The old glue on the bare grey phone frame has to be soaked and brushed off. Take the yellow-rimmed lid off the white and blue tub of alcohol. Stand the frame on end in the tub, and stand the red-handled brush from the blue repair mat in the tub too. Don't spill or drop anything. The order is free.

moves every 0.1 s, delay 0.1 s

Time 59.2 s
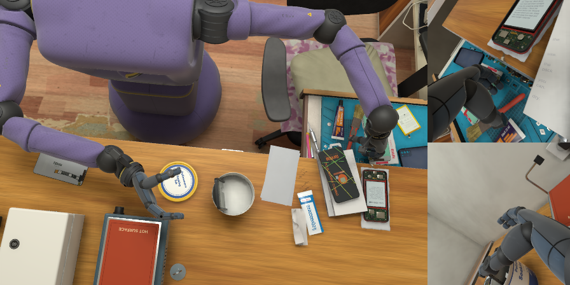C575 R481707273598481505505500400083t517489604i526592607m507592607e370712321 L617764314468594512412465533037t505494605i526441604m507441604e581714388

Li500516497m500516497
Li500515495m500515495
L499499501i500505498m500505498
L498505502i500505498m500505498
L497511503i500505498m500505498
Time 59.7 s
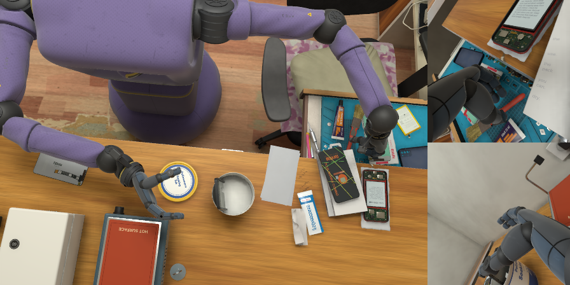C575 R481707273598481505505500400083t517489604i526592607m507592607e370712321 L617765314468594512412465533017t506491605i526458600m507458600e581714388

L497515503500501500500
L497515503t500501500m500504498
L498513502m500502499
L499511502t500501500
L499508501t500501500
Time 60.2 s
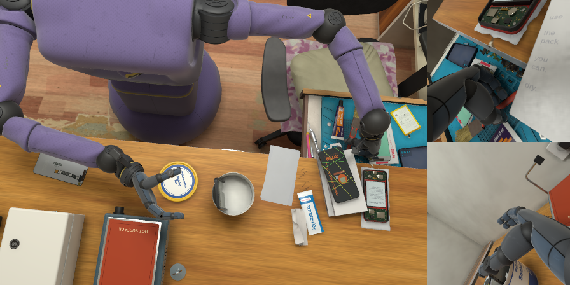C575 R481707273598481505505500400083t517489604i526592607m507592607e370712321 L616773315468594513413465534012t506492605i526464598m507464598e581715389

L499505501
L499503501
L499501501
hold
Li500498501
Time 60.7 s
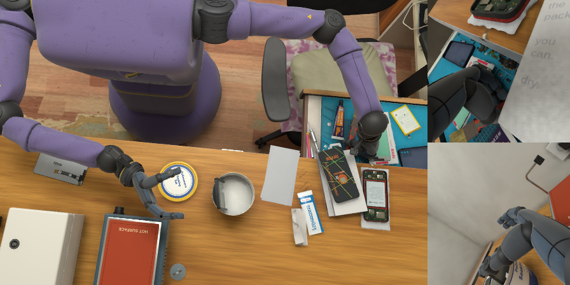C575 R481707273598481505505500400083t517489604i526592607m507592607e370712321 L616775315468594513413465534012t506492605i526465597m507465597e581715388

Li500497502m500499501
Li500496503
Lt508502501i500495503m500498502
Li500494504
L499500501t508502501m500498502
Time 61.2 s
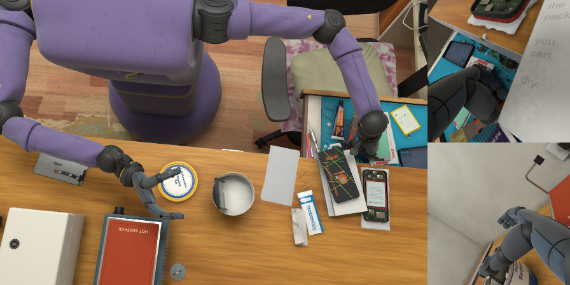C575 R481707273598481505505500400083t517489604i526592607m507592607e370712321 L616775315468594513413465534014t511494605i526464598m507464598e581715388

Lt505501501
Lm500499502
hold
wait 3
Lm500499501
Li500495503
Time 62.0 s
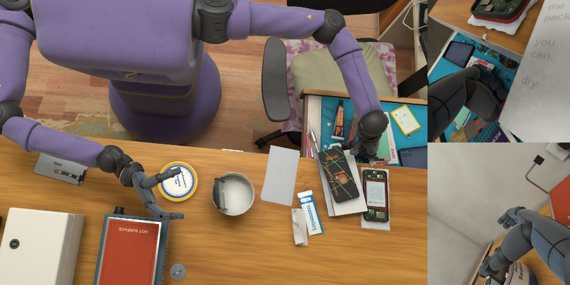C575 R481707273598481505505500400083t517489604i526592607m507592607e370712321 L616775315468594513413465534015t516495606i526464598m507464598e581715388

hold
hold
Lt500486500i500495503
Lt498488500m500498501
Lt499486499
Lt498485498
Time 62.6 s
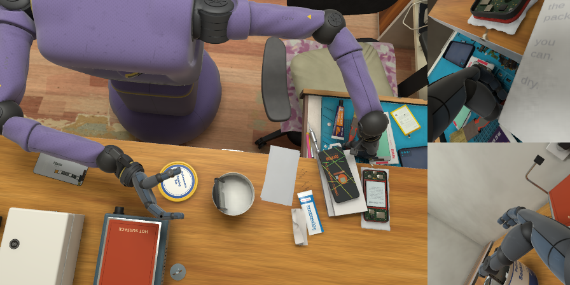C575 R481707273598481505505500400083t517489604i526592607m507592607e370712321 L616775315468594513413465534008t516488607i526464598m507464598e581715388

Lt497485498
Lt496485497m500500501
Lt495485497m500501501
Lt496485497
Lt498486497i500497502
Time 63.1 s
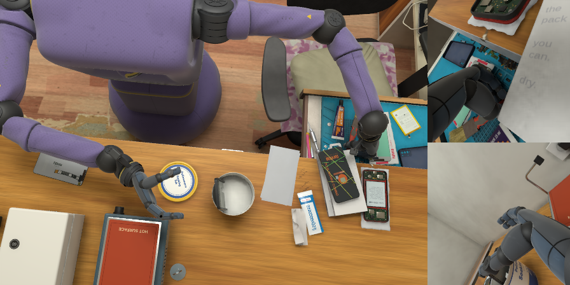C575 R481707273598481505505500400083t517489604i526592607m507592607e370712321 L616775315468594513413465534005t513484606i526463598m507463598e581715388

Lt499486497
Lt500486498
Lt501486498m500501500
Lt502486498
L499499501
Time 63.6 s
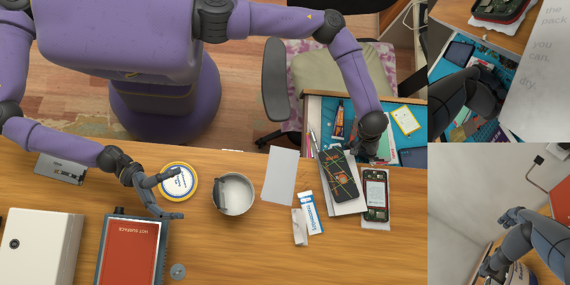C575 R481707273598481505505500400083t517489604i526592607m507592607e370712321 L616775315468594513413465534005t513484606i526463598m507463598e581715388

L499497501
L500495501
L500494501
L499492502t503488498m500504498
L498490501t502489498i500501499
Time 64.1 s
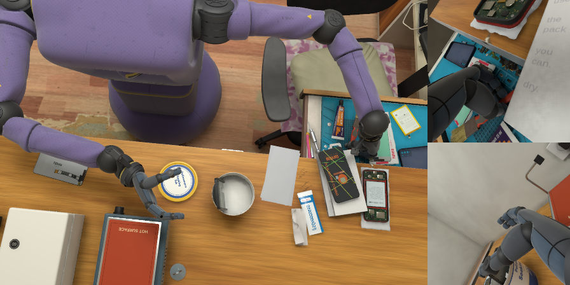C575 R481707273598481505505500400083t517489604i526592607m507592607e370712321 L616773315468594513413465534006t514481606i526459601m507459601e581715389

L499493501m500504498
Lt501488498i500501500
hold
hold
Lt502487497i500506496m500506496
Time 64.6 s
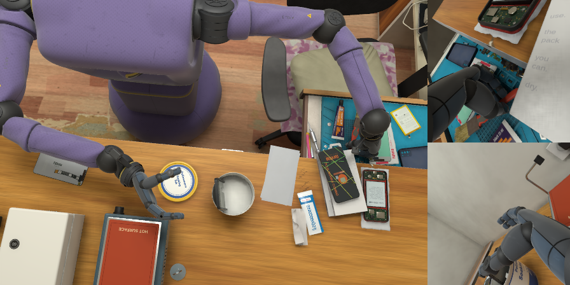C575 R481707273598481505505500400083t517489604i526592607m507592607e370712321 L616772315468594513413465534006t514481606i526459601m507459601e581715389

hold
hold
Li500505497m500505497
hold
Li500504498m500504498
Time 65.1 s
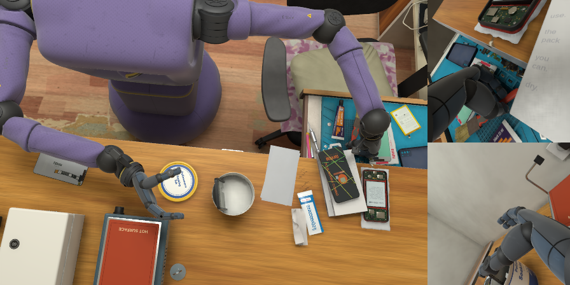C575 R481707273598481505505500400083t517489604i526592607m507592607e370712321 L616772315468594513413465534005t514481606i526460600m507460600e581715389

hold
hold
hold
L499491501
L499485503
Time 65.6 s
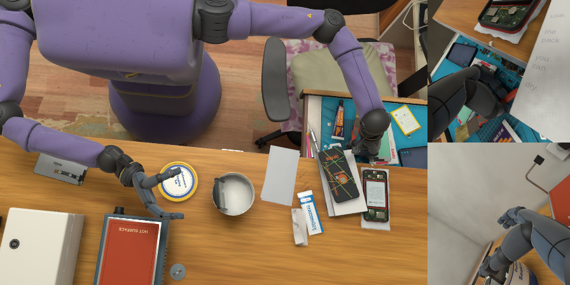C575 R481707273598481505505500400083t517489604i526592607m507592607e370712321 L616771315468594513413465534005t514481606i526460600m507460600e581715389

L500480509
L500478516
L499473522499500500500e498504518
L495468523497501502500e497504521
L484463512492501504500
